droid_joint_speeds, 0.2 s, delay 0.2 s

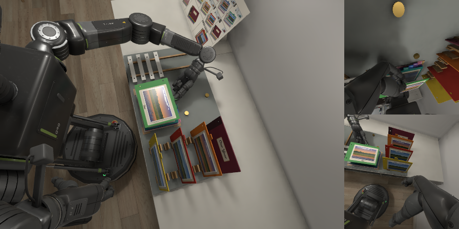R joints 131 64 -72 130 127 -102 84, 251 -189 1104, -43 22 -88, 90 -1 -44, 96, tips 15 -12 123, 23 106 124, 6 106 125, -10 40 66, -22 39 60. L joints 76 38 -70 58 128 -106 84, 484 174 883, -55 -83 7, 15 -1 99, 0, tips 15 -41 124, 24 -51 125, 6 -54 125, -10 -43 56, -22 -42 51. Torso joints 213. Base. Camera 426 -155 1592, 6 33 -94, 99 8 9

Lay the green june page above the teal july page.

[0.00, 0.00, 0.00, 0.00, 0.00, 0.00, 0.00, 0.00, 0.000, 0.000, 0.000, 0.000, 0.000, 0.000, 0.000, 0.000, 0.000, 0.000, 0.000, 0.000, 0.000, 0.000, 0.000, 0.00, 0.00, 0.00, 0.00, 0.00, 0.00, 0.00, 1.00, 0.000, 0.000, 0.000, 0.000, 0.000, 0.000, 0.000, 0.000, 0.000, 0.000, 0.000, 0.000, 0.000, 0.000, 0.000, 0.000, 0.000, 0.000, 0.00]
